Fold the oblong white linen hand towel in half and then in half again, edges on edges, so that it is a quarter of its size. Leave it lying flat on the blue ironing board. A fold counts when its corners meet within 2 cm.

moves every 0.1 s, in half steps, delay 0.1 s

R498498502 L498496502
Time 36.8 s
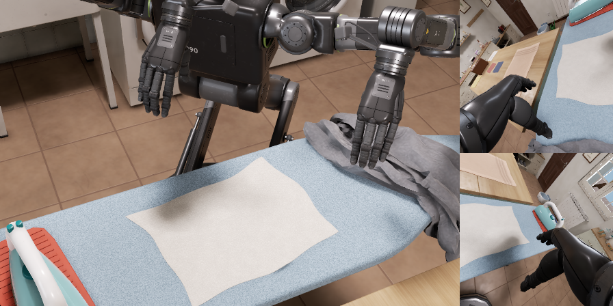C544 R476698502500600500465500406096t515488623i521606624m504606625r487607622l472604602e411662555 L568704475500600500535500594096t515512623i521394624m504394625r487393622l472396602e621693550

Lm500502500
Li498500500m500519499r500511501l500502501
R500498504 Li496500500m500544485r500542494l502524507
Li495500500m501554462r502563467l506554496
Lm502539457r503549448l507560468
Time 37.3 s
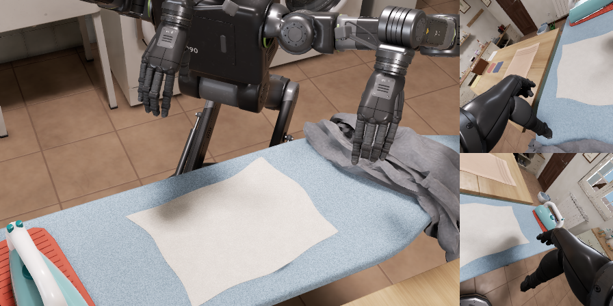C544 R476698502500600500465500406096t515488623i521606624m504606625r487607622l472604602e411662555 L568704475500600500535500594085t515512623i518395624m504430616r487425619l473413608e621692550

Li498500500m502516471r502521458l505536455
Ll501510466
R498498502 Lm500501494l500499485
Lm500500495r500500498l500499496
Rm500498500 Lr500500498l500499497
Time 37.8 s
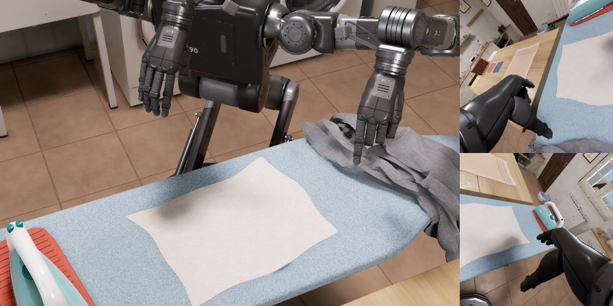C544 R476698502500600500465500406096t515488623i521606624m504606625r487607622l472604602e411662555 L568704475500600500535500594072t515512623i515395624m506457577r490461570l478462562e621692551

Ri498500500m500481499r500489501l500498501 Lr500500498
Ri496500500m500456485r500458494l502476507 Lr500500498
Ri495500500m502446462r502437467l506446496
Rm502461457r503451448l507440468 Lr500499499l501500500
Ri498500500m502484471l504464455 Lr500499499
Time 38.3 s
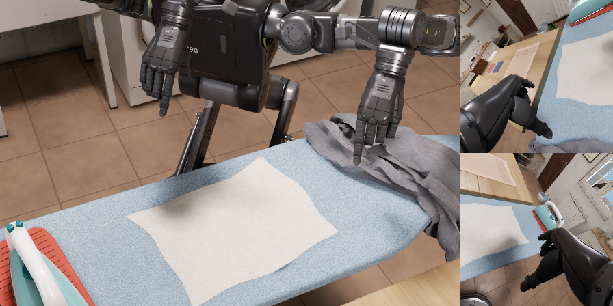C544 R476698502500600500465500406075t515488623i517605624m505552598r489548601l476560605e411662555 L568704475500600500535500594072t515512623i515394624m506456574r490461567l478461559e621692551

Rl501490466
Rm500499494l500501487
Rm500500495r500501495l501500495
Rl501501497
R502502502502500496500
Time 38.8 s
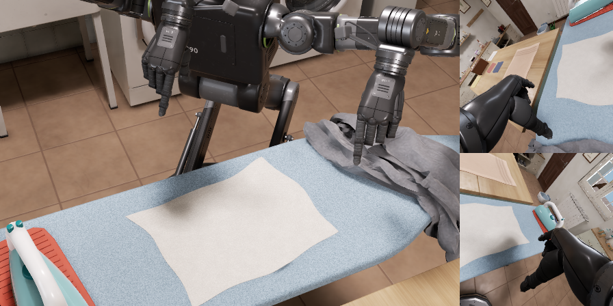C544 R476698502500600500465500406072t515488623i515606624m506544575r490540568l479538561e411662555 L568704475500600500535500594072t515512623i515394624m506456574r490460566l479461559e621692551

R508508503505502492500
R516516503509504487500e505504494
R522520504512504481500e507502495
R528524503516506475500e507506493
R536530503521510470500e507512489
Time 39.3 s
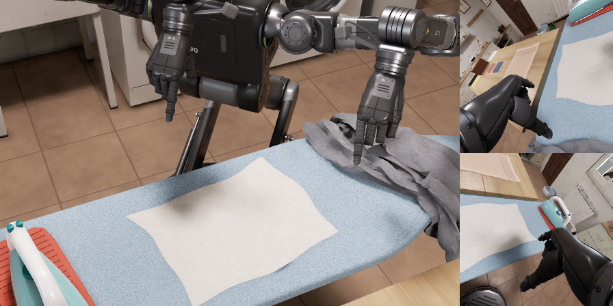C544 R480702503510599507463510407072t515488623i515606624m506544574r490540566l479539560e411663554 L568704475500600500535500594072t515512623i515394624m506456574r490460566l479461559e621692551

R544532504525514464500e509514487
R552530505530518459500e509516485
R556528503532522453500e507518485
R562522502535526449500e510520483
R565518496539532445500e510524481
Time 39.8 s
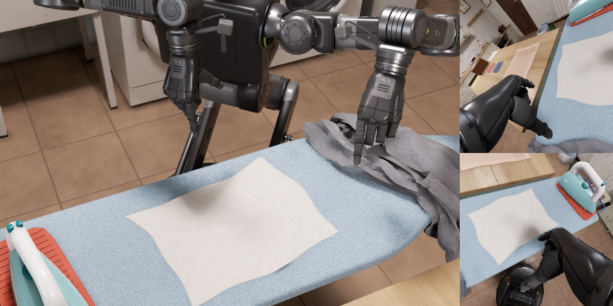C544 R494709504545585526460545420072t515488623i515606624m506544574r490540566l479539560e413666551 L568704475500600500535500594072t515512623i515394624m506456574r490460566l479461559e621692551

R569508490543538442500e512524481
R570500480548544438500e510528481
R569490468552552436500e512532479
R563482451556556437500e516530479
R552476432558562435500e516532479
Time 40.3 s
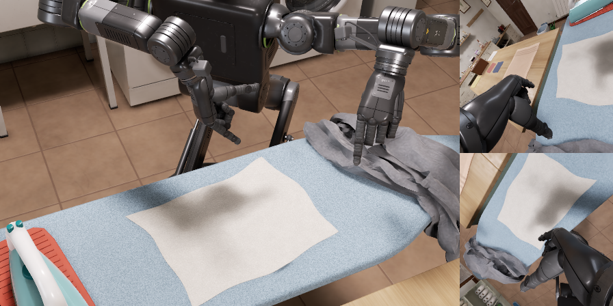C544 R513708498589539525473588461072t515488623i515606624m506544574r490540566l479539560e415673546 L568704475500600500535500594072t515512623i515394624m506456574r490460566l479461559e621692551

R540472413562568433500e516534479 L500498504
R523474398566574432500e512536479
R507476382568576432500e514538481
R489484373568578434500e516536483
R479488374566576436500e522532482
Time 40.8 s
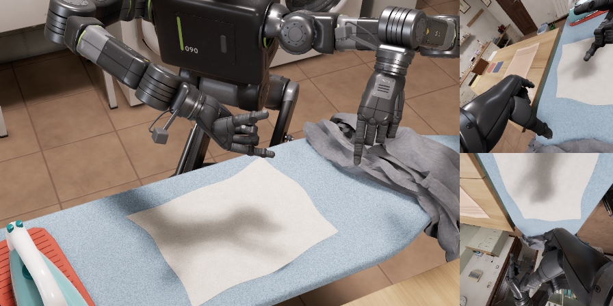C544 R521701471594483471523595518072t515488623i515606624m506544574r490540566l479539560e418681542 L568704476500600500535500594072t515512623i515394624m506456574r490460566l479461559e621693550

R474488383562572437500e525522486
R473490397558566441500e529516489
R476486413551562444500e531508491
R480494428549558448500e535506491
R481504440548556454500e535504493
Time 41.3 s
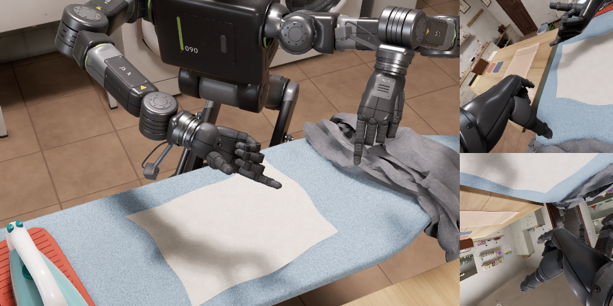C544 R513698442547475415579555528072t515488623i515606624m506544574r490540566l479539560e424686538 L568704475500600500535500594072t515512623i515394624m506456574r490460566l479461559e621693550

R480516450550554458500e539500493
R479530462552552462500
R476540472551550464500e538496497
R474548482553550465500e535504495
R465554489558552463500e528508497
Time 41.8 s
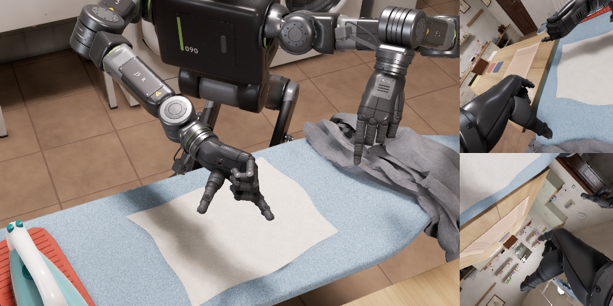C544 R506706430500509400599516502072t515488623i515606624m506544574r490540566l479539560e433685537 L568704475500600500535500594072t515512623i515394624m506456574r490460566l479461559e621693550

R452554496562556459500
R442548501564558456500 L498496502
R433542506562558453500
R433538512558554453500e496524496
R438534519554548457500e492528495
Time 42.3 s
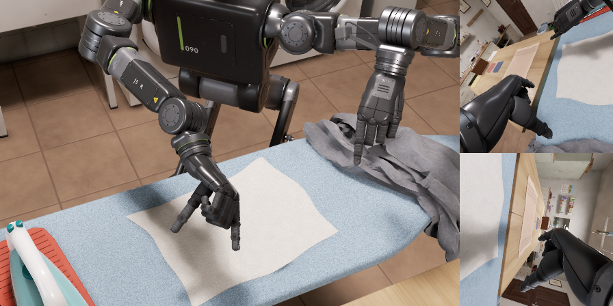C544 R494720429472558423592493461072t515488623i515606624m506544574r490540566l479539560e437688536 L568704475500600500535500594072t515512623i515394624m506456574r490460566l479461559e621692550

R444534525552544458500e490528495
R453530530550538462500
R461530533545532466500
R469524533541526472500
R477520532536522475500
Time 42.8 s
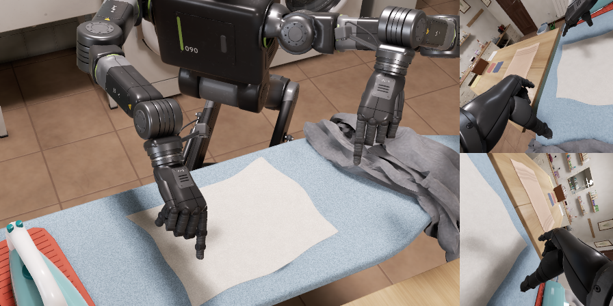C544 R481731437480594471566491426072t515488623i515606624m506544574r490540566l479539560e433693535 L568704475500600500535500594072t515512623i515394624m506456574r490460566l479461559e621693550

R483514529530518479500
R488510525526514482500
R490508519519510488500
R493504515513506493500
R497500510506502497500
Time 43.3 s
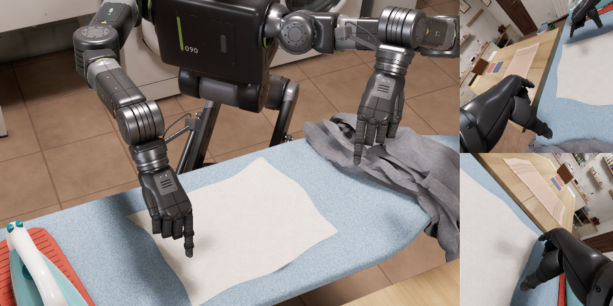C544 R478735444493600495555499417072t515488623i515606624m506544574r490540566l479539560e432696535 L568704475500600500535500594072t515512623i515394624m506456574r490460566l479461559e621693550

hold
hold
hold
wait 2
R497496506
R497494506
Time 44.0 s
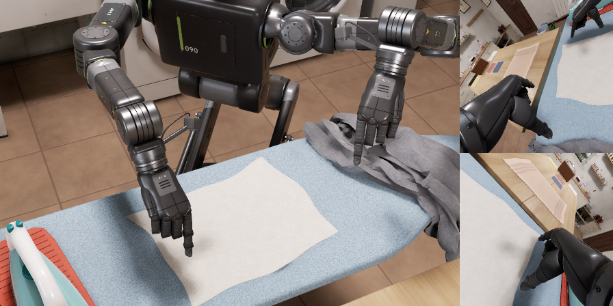C544 R478735444494600497555500416072t515488623i515606624m506544574r490540566l479539560e432696535 L568704475500600500535500594072t515512623i515394624m506456574r490460566l479461559e621693550

hold
R498496504
hold
hold
R498496504t500504501i500496501 L485498507500490498500t500496501i500504501
R498492504t500510502i500491502 L473500512500476496500t500490502i500509502
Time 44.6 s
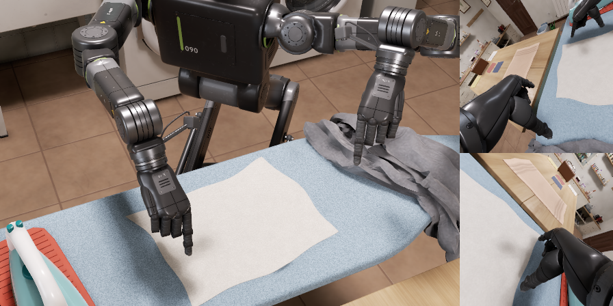C544 R477735445494600496555500416072t515488623i515605624m506544574r490540566l479539560e431696535 L568704475500600500535500594071t515512623i515395624m506456574r490460566l479461559e621693550

R498490504t500512501i500488501 L460504517501464492500t500489501i500512501
R498490504t500513500i500487500 L452510520501456490500t500487500i500513500
R500492504t500510500i500489500 L444518521501452490500t500490500i500511500
R498492502t500511500i500488500 L442526521499448490500t500489500i500512500
Rt500503500i500498500 L442540521499446490500i500506500
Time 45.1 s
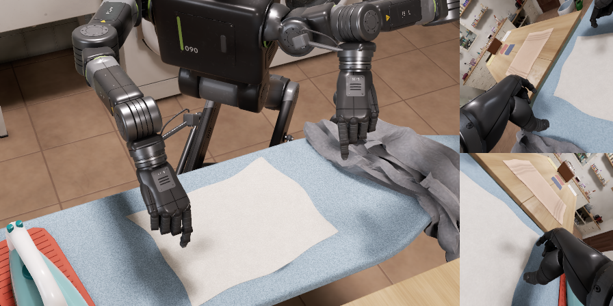C544 R477733445494600496555500416044t515506625i515586625m506544574r490540566l479539560e432695535 L558707479507600503501497600044t515494625i515414625m506456574r490460566l479461559e616673554

R500498504t500511499i500490499m500500499r500500499l500500499 L442552521501446490500t500489500i500510500m500500499r500500499l500500499
R500504504t499500500i500498500m501500500r499500500 L442566521501448492500t499500500i500502500m499500500l500501500
R500510504498502500500t500503500i500496500m500500501r499500500 L446578521501452492500t500498500i500502500m500500501l500500501e414458428
R498514502t500506500i500493500m500500501r500501500 L456584518501460494500t500495499i500507499m501500500l500500501e438500412
R500514502t502522497i502479496m500500497r500501498l500500498 L469582513500468496500t502480497i502521496m500500497r500499498l500499498e458526412
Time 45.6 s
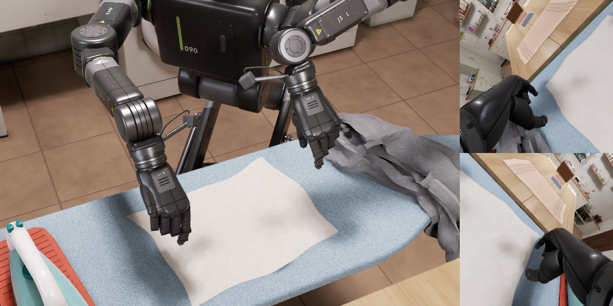C544 R477735445494600496554500416033t515513625i515578625m506544575r490540566l479539559e431695535 L544723484514599508459499591032t515486625i515422625m506457574r490460566l479461560e594651544

R500510502t500502500i500501500m500500499r501500500l500500501 L479570508498478498500t500499500i500498500m499500500r500500501l501500500e470532427
R500508504m500500501l500500501 L485556507498486498500i499491501m500500501r500500501e481534442
R497504506t499490501r500500501 L491532507500492500500l500500501e491524465
Rm500500501
hold
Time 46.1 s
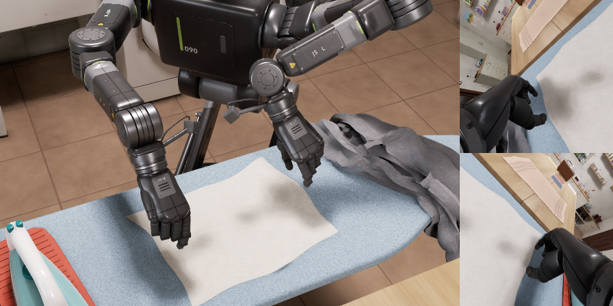C544 R477738445494600496554500416028t515517624i515577625m506544574r490540566l478539560e430697535 L540738486515598510445500584029t515483625i515423625m506456574r490460566l479461560e587657528

hold
hold
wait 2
L498494504
hold
hold
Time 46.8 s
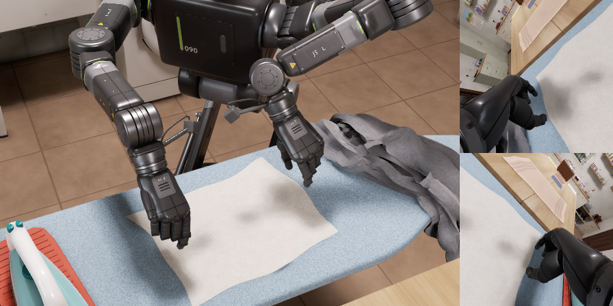C544 R477738445494600496554500416029t515516624i515577625m506544574r490540566l478539560e430697535 L540737486515598510445500584029t515484625i515423625m507456574r490460566l479461560e587657528

hold
R498510502 L496512502
R496524502 L494526499e496520478
R496536504 L494538499498500498500e499534468
R496538502 L496538500e499532470
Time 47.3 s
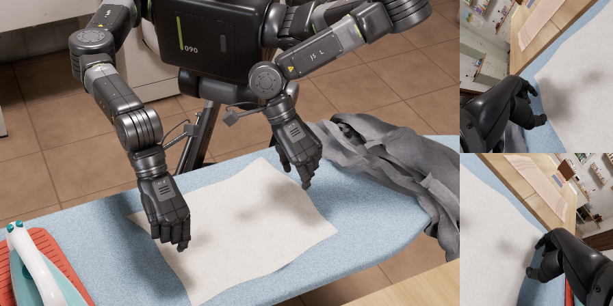C544 R477741445494600496554500416029t515516624i515577625m506544574r490540566l478539560e430698535 L539741486515598510445500584029t515484625i515423625m507456574r490460566l479461560e586658526

R498534504 L496534502
R498526504 L498528502
R498520504 L498522504
R498514502 L498514504
R498508502 L498506502
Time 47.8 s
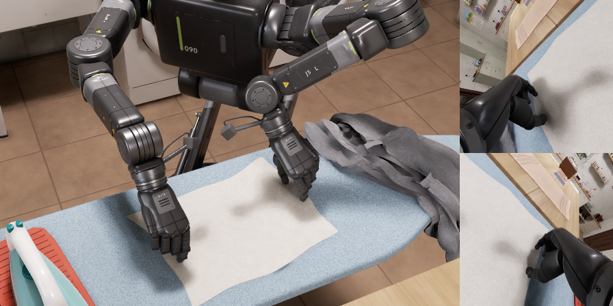C544 R477749445494600496554500416029t515516624i515577625m506544574r490540566l478539560e428703535 L539749485515598509445501584029t515484625i515423625m507456574r490460566l479461560e585663521

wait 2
R500502504 L500502502
R500504504 L500504502
hold
R498504502500500498500t501500500 Lt501500500
hold
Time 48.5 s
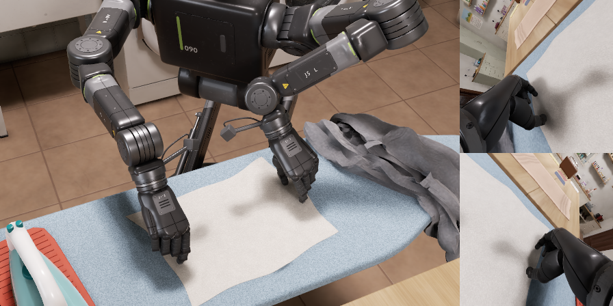C544 R477749445494600496554500416029t514516624i515578625m506544574r490540566l478539560e428703535 L539749485515598509445501584029t514484624i515423625m507456574r490460566l479461560e584663520

hold
hold
Rt501505500i500495500 Lt501495500i500505500
hold
Ri500495500
Ri500495500 Lt501495500i501505500
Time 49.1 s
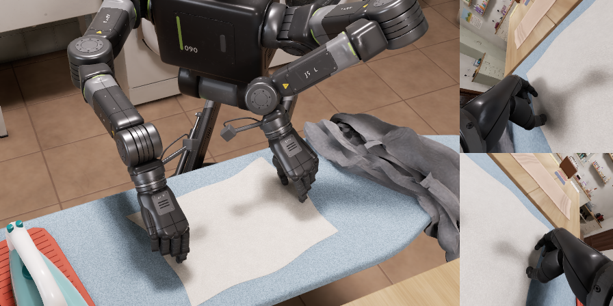C544 R476749445495600496554500416027t515517624i515575625m506544574r490540566l478539560e428703535 L539749485515598509445501584028t514484624i515425625m507456574r490460566l479461560e584663520

Ri500495500 Lt501495500i500505500
Rt500505500i500495500 Li500505500
Ri500495500 Lt501494500i500506500
Rt500501500i500494500 Li501506500
Ri500494500 Lt501494500i501507500
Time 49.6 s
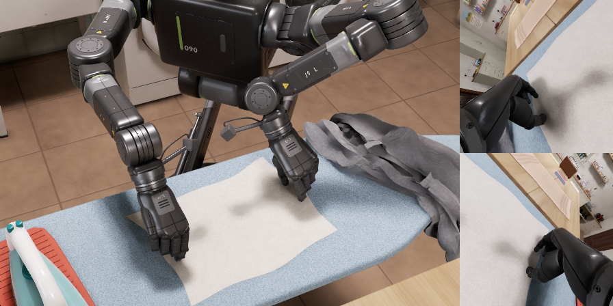C544 R476749445495600496554500416024t515517624i515569626m506543574r490540566l478539560e429703535 L539749485515598509445501584026t514483625i514428626m507456574r490460566l479461560e584664520

Ri500493500 Lt501493500i501508500
Ri501492499 Li500504499
Ri501491499 Lt500494500
R498504504i501491499 L499504506t500493499
Ri501494500
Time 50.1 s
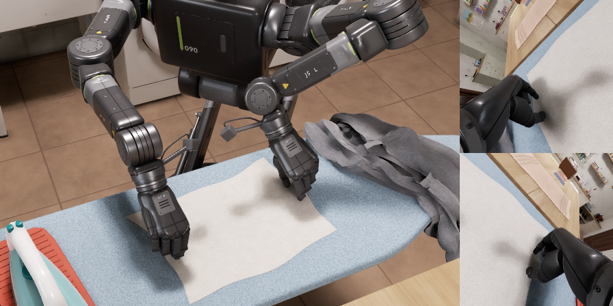C544 R477749444495600496554499416022t514516624i515563626m506543574r490540566l478539560e428704535 L539749485515598509445501584018t514477625i515431626m507456574r490460566l479461560e584663520

Ri501494500 Lt501494500
Ri501493500
Ri501492499 Lt501494500
Lt501492499
Rt501508499i501492497m500500499 Lt501491499
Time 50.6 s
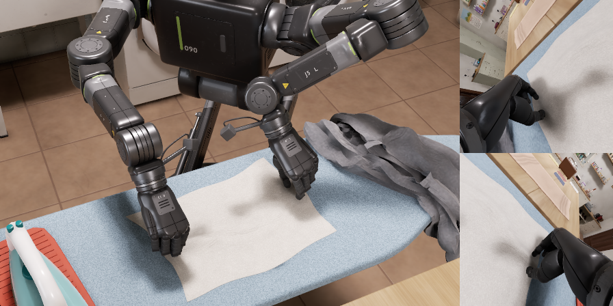C544 R477749444495600496554499416017t515517624i516555627m506543574r490540566l478539560e428703535 L539749485515598509445500584014t514474625i515433625m507456574r490460566l479461560e585663520

Rt501513499i501491497m500500497r500500497l501500497
Rt502516498i502491496 Lt501493499
Ri501494497m500500497r500500497 Lt501493499
Rt501511498i501495498m500500497r500500497l501500498
R500502500t501510498m500500497l501500498
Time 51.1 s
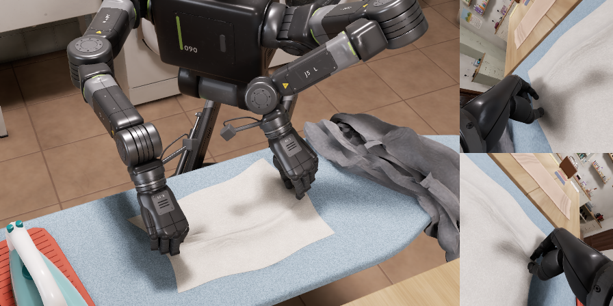C544 R476749445495600496554500416001t515527624i518542622m506544571r490540563l479539557e428704535 L539749485515598509445500584009t514468625i515433625m507456574r490460566l479461560e585664520

Rm500500497r500500497l500500498 Lt501494500
Rt501511498i501495498m500500497r500500497l500500498
Rm500500497l500500498 Lt501493499
Rm500500497r500501498l500501498 Lt501492499
Rm500500497r500501498l500501498
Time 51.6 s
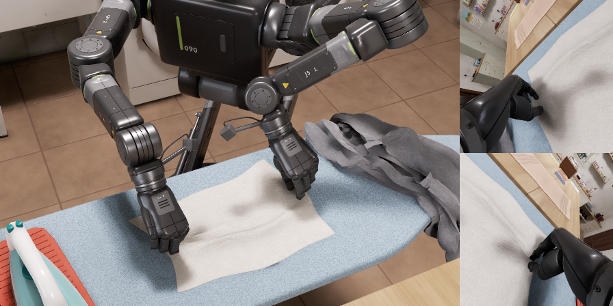C544 R476749445495600496554500416000t515527624i520542622m506544566r490540559l479539554e429704535 L539749485515598509445501584005t514464625i515433625m507456574r490460566l479461560e585663520

Rm500501498 Lt501493499
Rr499501499l500501499 Lt501492499
Rm500501499
Rr500501499l500501499
Rr500502499 Lt502496499i501502500
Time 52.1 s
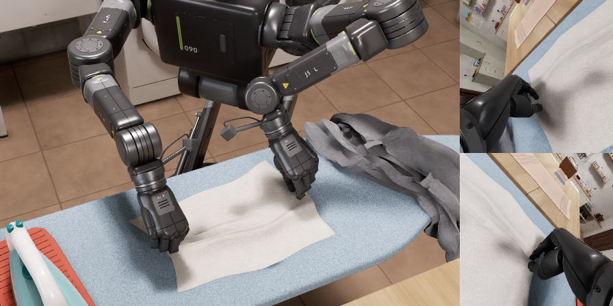C544 R476749445495600496554500416001t515528624i520542622m506545563r490542557l478541551e429704535 L539749485515598509445501584000t513458625i515433625m507456574r490460566l479461560e585664520

Lt502493497i501506499m500500499r500500498l500500499
Lt502489496i501510498m500500497r500500497l501500497
Lr500500497
Li501507498m500500497r500500497l501499497
Lm500500497r500500497
Lm500500497r500500497l500500498
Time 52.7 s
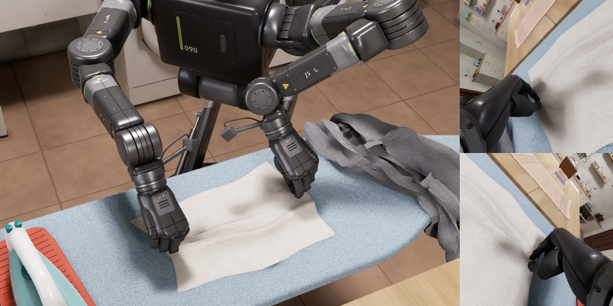C544 R476749445495600496554500416001t515528624i520542622m506545563r490543556l478542551e428704535 L539749485515598509445501584000t514453623i516439624m507456571r490460563l479460556e585664520

Lm500500497r500500497l500500498
Lm500500497l500500498
Lm500500497r500499497l500499498
Lm500500497l500499498
Ll500499498
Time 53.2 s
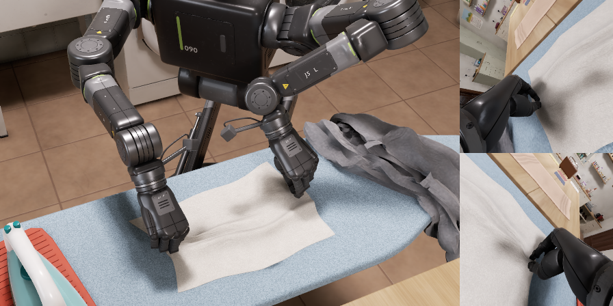C544 R476749445495600496554500416001t515528624i520542622m506545563r490543556l478542551e428703535 L539749485515598509445501584000t514453623i516440624m507456566r490460558l479460553e584664520

Lm500499498r500499499
hold
Lr499499499
Lr499499499
hold
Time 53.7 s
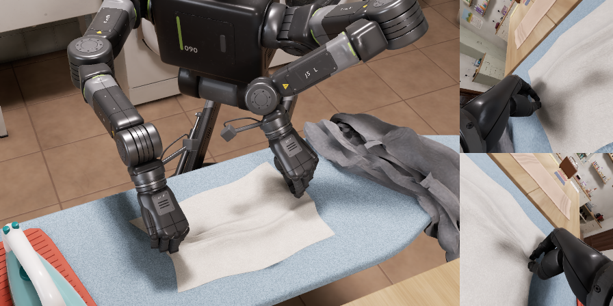C544 R476749445495600496554500416001t515528624i520542623m506545563r490543556l478542551e428703535 L539749485515598509445501584000t514453623i516440624m507455563r490458556l478459551e584664520

Lr500499500
hold
hold
hold
hold
hold
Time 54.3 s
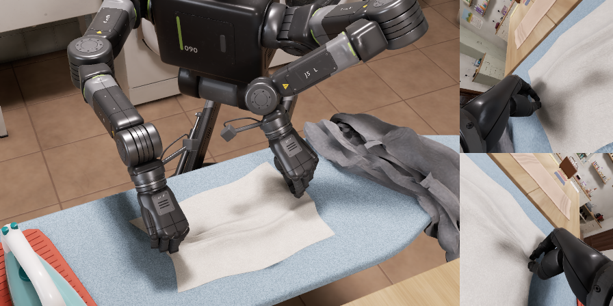C544 R476749445495600496554500416001t515528624i520542623m506545563r490543556l478542551e428703535 L539749485515598509445501584000t514453623i516440624m507455563r490457556l478458551e584663520

R500502502 L500500502
Rt501514497i500492496 L500498502t502490496i501507498
R500500502i500491495 Lt502489496
R500498502t501515496 L500496500t502493497i501505499
R498496502 L498494502t501497499i500501500
R498494504 L498492502t501499500i499500500
